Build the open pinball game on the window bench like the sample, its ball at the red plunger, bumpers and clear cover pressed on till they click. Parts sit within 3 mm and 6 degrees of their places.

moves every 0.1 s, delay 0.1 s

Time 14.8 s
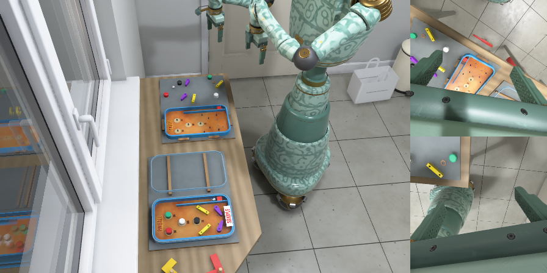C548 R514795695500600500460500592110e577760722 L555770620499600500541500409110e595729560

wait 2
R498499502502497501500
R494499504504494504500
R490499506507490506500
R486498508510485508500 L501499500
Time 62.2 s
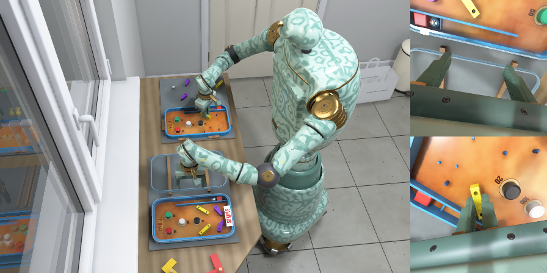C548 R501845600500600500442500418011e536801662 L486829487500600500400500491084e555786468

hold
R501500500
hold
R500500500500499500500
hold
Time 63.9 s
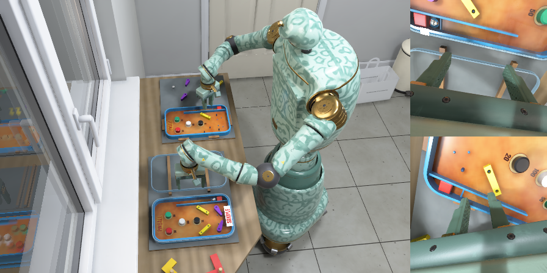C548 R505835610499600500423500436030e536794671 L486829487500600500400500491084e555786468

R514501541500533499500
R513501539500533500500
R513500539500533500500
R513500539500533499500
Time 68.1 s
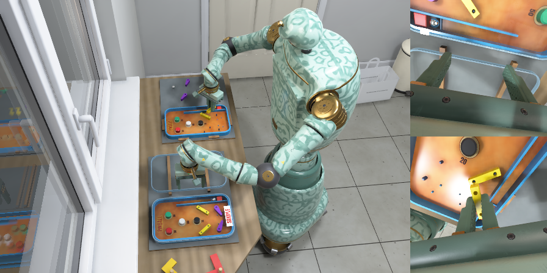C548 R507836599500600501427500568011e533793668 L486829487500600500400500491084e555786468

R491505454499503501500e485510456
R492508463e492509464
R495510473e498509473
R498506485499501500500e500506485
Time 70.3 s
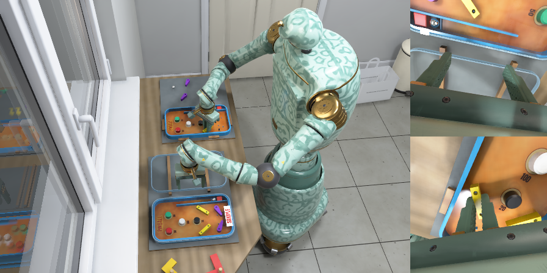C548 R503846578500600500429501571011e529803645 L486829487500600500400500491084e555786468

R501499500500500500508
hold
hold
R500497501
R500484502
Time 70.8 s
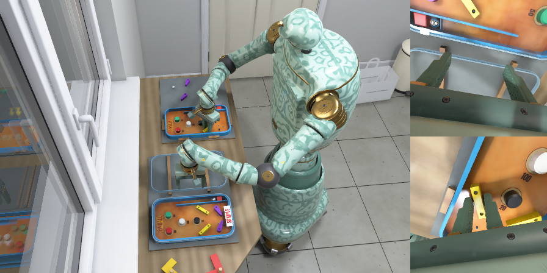C548 R503846578500600500429501571019e529803645 L486829487500600500400500491084e555786468

R498472505500499500517
R491474521500497500500e493484517
R483484538500496500500e503489529
R479493548500495500500e509493534
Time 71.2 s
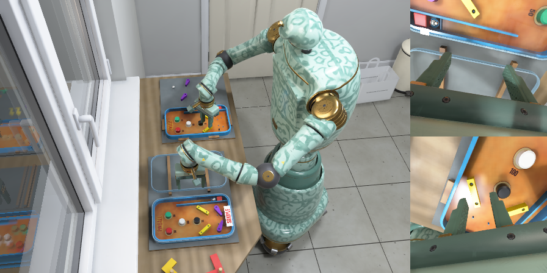C548 R501837582500600500428500569036e525797649 L486829487500600500400500491084e555786468

R478498551500494500500e513495533
R477501551501493500500e514496530
R477501551501494500500e514495527
R478501551500494500500e514494524
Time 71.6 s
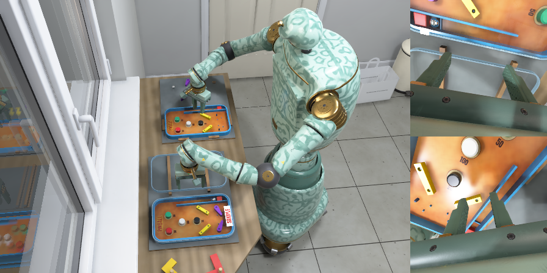C548 R492836603500600500422501563036e531795663 L486829487500600500400500491084e555786468

R477501551500494501500e513494522
R478502549501494501500e511496517
R479505546501494501500
R482507539500496501500
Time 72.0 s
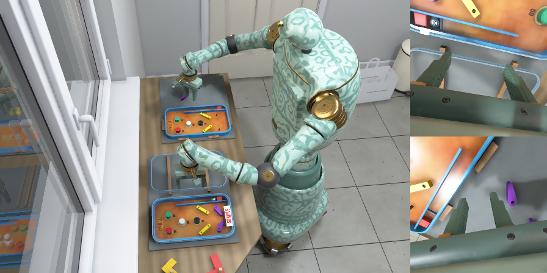C548 R482836625500600500417501556036e536793672 L486829487500600500400500491084e555786468

R488508530500497500500
R494505516
hold
hold
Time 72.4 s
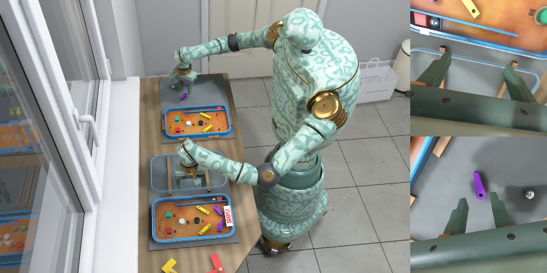C548 R477839638501600499414501551036e538792675 L486829487500600500400500491084e555786468

hold
R500507501
R499515501
R500517500
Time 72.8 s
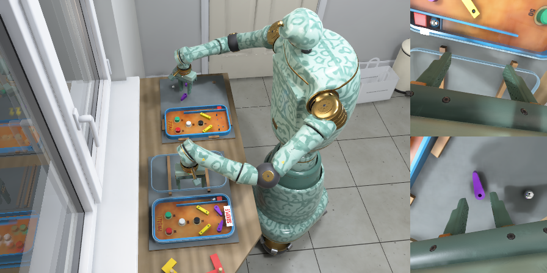C548 R477840638500600500414500551036e538793675 L486829487500600500400500491084e555786468

R500515500
R501509500
hold
hold
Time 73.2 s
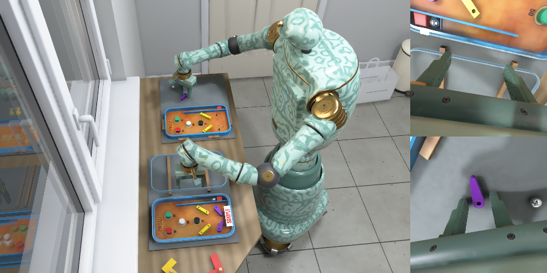C548 R476847638501600500414501552036e539795673 L486829487500600500400500491084e555786468

R500499500500500501464
hold
R500500500500500500500
hold
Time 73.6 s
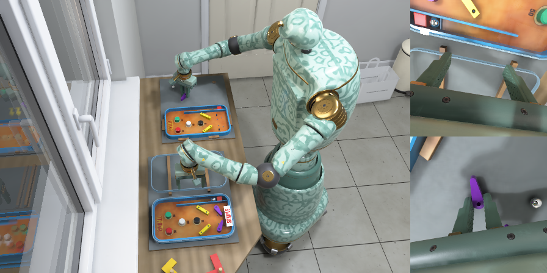C548 R476847638500600500414500552017e540795673 L486829487500600500400500491084e555786468

hold
R501500500
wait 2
R501483500
R505469497500497500500
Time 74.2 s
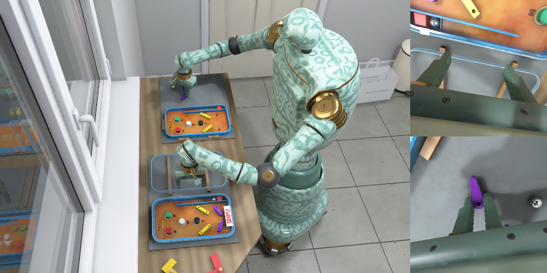C548 R477846638500600500414500552017e540795673 L486829487500600500400500491084e555786468

R517469485500488500500e499490507
R531480472500477499500e502498504
R539490464500470499500
R542498462500467499500
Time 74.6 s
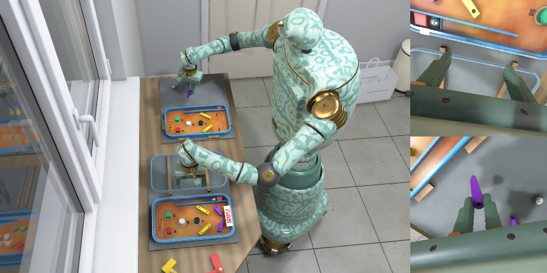C548 R485835630499600500405499530017e539792676 L486829487500600500400500491084e555786468

R542500461500465499500
R542501462499465500500
R541503462499467500500e501515486
R539506464500470499500e500517482
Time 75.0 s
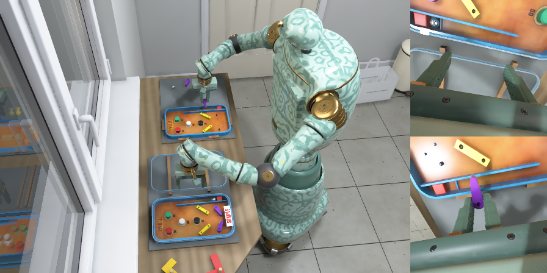C548 R502835614499600500402499481017e540794675 L486829487500600500400500491084e555786468

R532509470500476499500e501516483
R524510478499483500500e503514486
R514506488499491500500e503509492
R505502496
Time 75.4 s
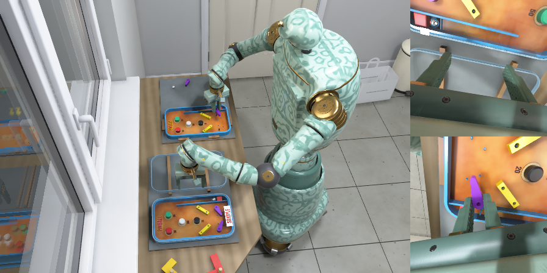C548 R515839602500600500413500451017e541801668 L486829487500600500400500491084e555786468

hold
hold
R500503500500499500500
R500507501500497500500
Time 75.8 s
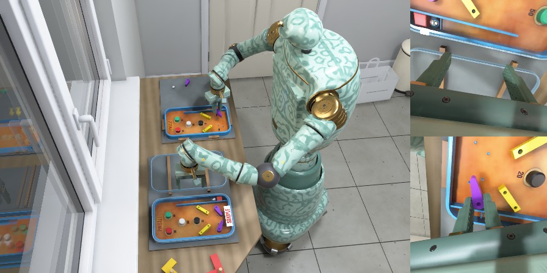C548 R515840602500600500413500450017e541802667 L486829487500600500400500491084e555786468

R500509501
R500508500
R500508500
R500507500
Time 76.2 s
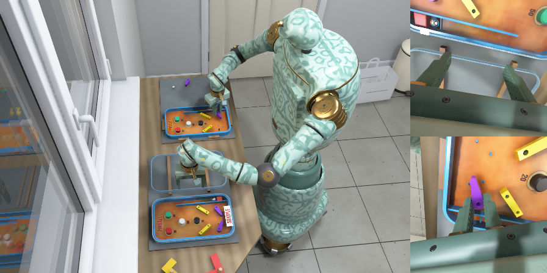C548 R515843602500600500415500448017e544804667 L486829487500600500400500491084e555786468

R501506500
R500504500
hold
hold
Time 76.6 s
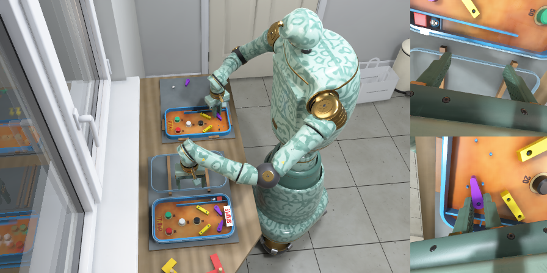C548 R515846602500600500415500448017e545806666 L486829487500600500400500491084e555786468

hold
R501500500500500500510
R501500500500500500508
hold
hold
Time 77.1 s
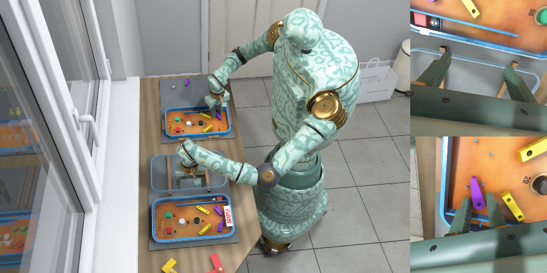C548 R515846602500600500415500448025e545806666 L486829487500600500400500491084e555786468

R500491501
R500477502500501500500
R494472511501505500511e487481511
R485479527501510500500
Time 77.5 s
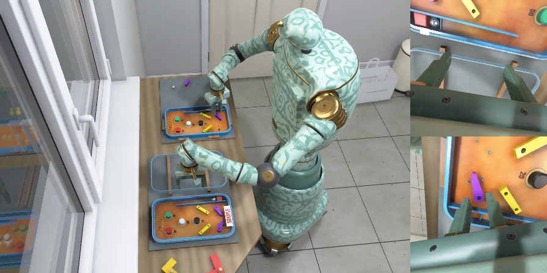C548 R515840603500600500414500449025e543803667 L486829487500600500400500491084e555786468

R478488540500514500500
R475496546499517500500
R474500547500518500500e515488523
R475501546500518500500e514490518
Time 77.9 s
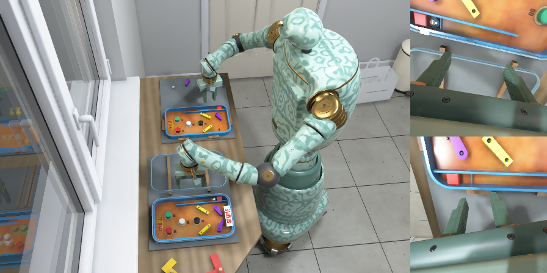C548 R505836620500600499405500469036e544795678 L486829487500600500400500491084e555786468

R476500545500519500500e511490516
R476500545501519500500e509489514
R476501544501518500500e506490511
R475500545501518501500e505491508
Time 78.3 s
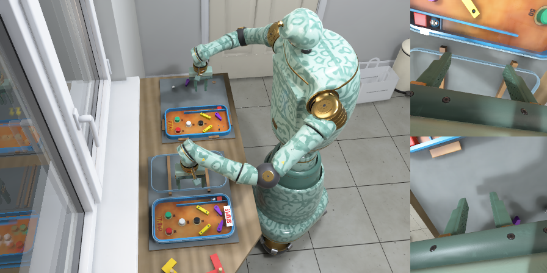C548 R494836640501600500400501496036e549790685 L486829487500600500400500491084e555786468

R475502545500518501500e503494505
R475503545500517501500e500497502
R478506540501514500500
R482508532501510500500
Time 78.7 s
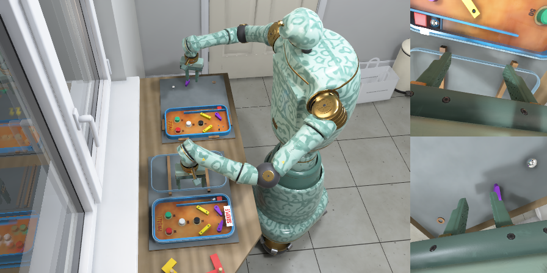C548 R484837659500600499402500522036e551788687 L486829487500600500400500491084e555786468

R489507520501506501500
R496503509
hold
R500499499500500500500
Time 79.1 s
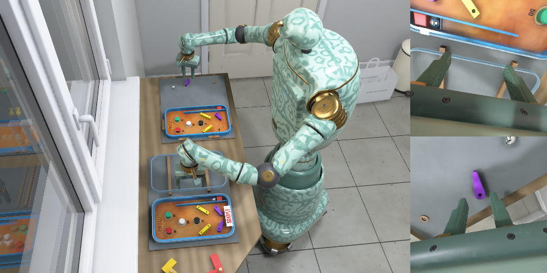C548 R480839666500600500404500529036e549788686 L486829487500600500400500491084e555786468

hold
hold
R500507500
R499515500
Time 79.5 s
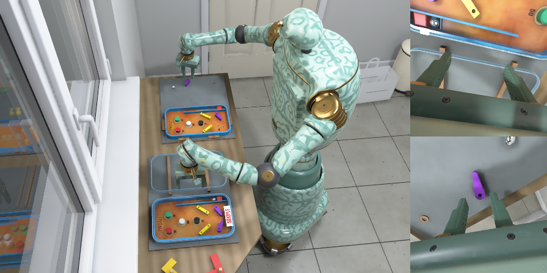C548 R480840666500600500404500530036e549788686 L486829487500600500400500491084e555786468

R499517500
R500514500
R501508500
R501503500
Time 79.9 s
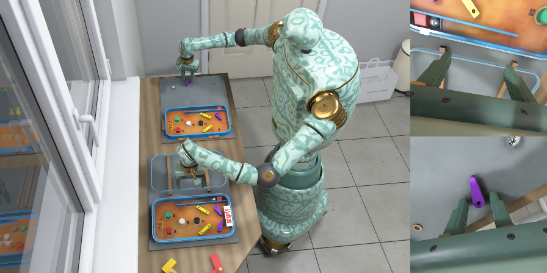C548 R479846666500600500404501529036e549791684 L486829487500600500400500491084e555786468

hold
R500499500500500500464
hold
hold
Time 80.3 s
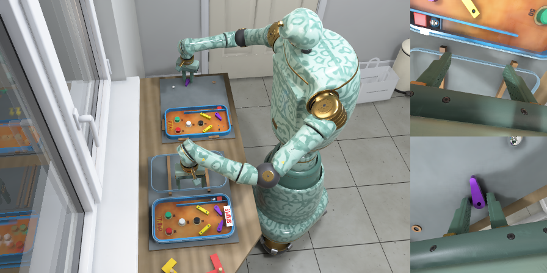C548 R479847666500600500404500529017e550792684 L486829487500600500400500491084e555786468

hold
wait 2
R501485499
R502471496500498500500
R508471485500486500500e499490506
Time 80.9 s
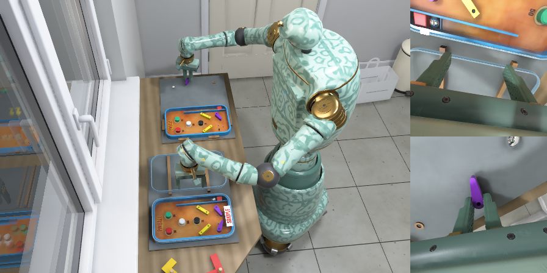C548 R479842666500600500404500529017e549790685 L485829487500600500400500491084e555786468

R513479472500474500500e500497502
R515488465500468500500e500502499
R516496464500467500500e499506495
R516500465499467499500e498509493
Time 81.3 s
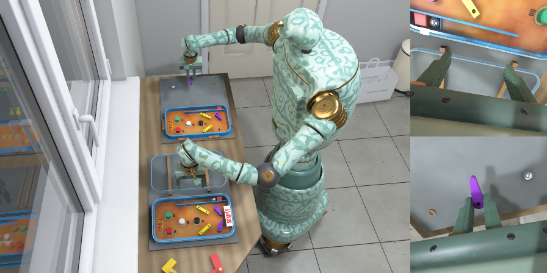C548 R485835654499600500400500492017e549788686 L486829487500600500400500491084e555786468

R515500467499467499500e497509492
R514500468500467500500e496509491
R514500469500468500500e496510490
R514500470500468500500
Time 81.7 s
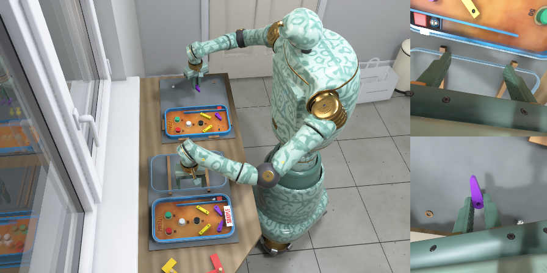C548 R491835640500600500416500445017e548792683 L486829487500600500400500491084e555786468

R513500470499467500500
R513499470499467500500
R513499471500468500500e495511486
R513500471500468500500
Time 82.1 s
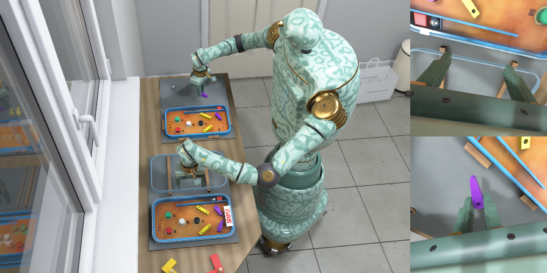C548 R496835627500600500452500412017e546796678 L486829487500600500400500491084e555786468

R513500471499468500500
R513500471499468500500
R513500471500468500500e490503487
R513499471500467500500
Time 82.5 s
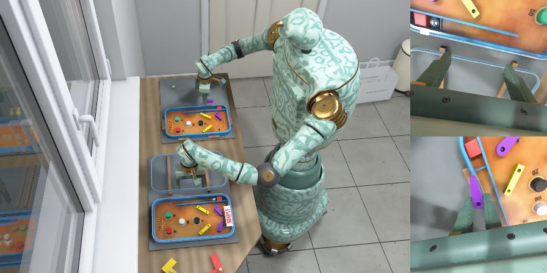C548 R502835614500600500498500400017e543800672 L486829487500600500400500491084e555786468

R513499471499467500500e488502485
R514500470499468500500e488502484
R514500469500468500500e486500483
R515500468500468500500e485500480
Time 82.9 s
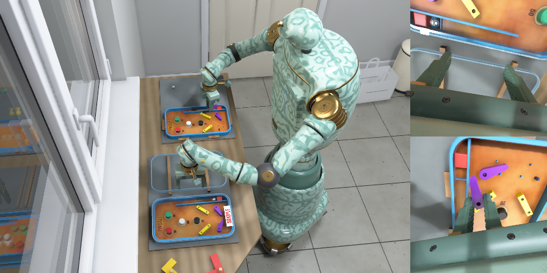C548 R507835601500600500546500411017e538801665 L486829487500600500400500491084e555786468

R515500467499468500500e485500479
R515502466499468500500e488502476
R515505465499469500500e492506472
R514508469499473500500e494506474
